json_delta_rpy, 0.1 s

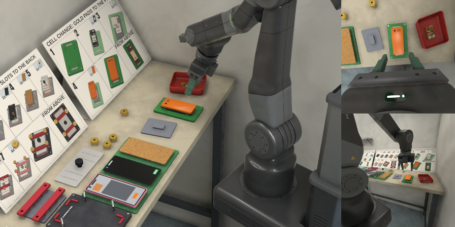R 412 -78 116, 32 10 -94, 28 -96 0, 62. Camera -565 1075 1144, 55 -58 -60, -74 -67 -3

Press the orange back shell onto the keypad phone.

{"done": true}
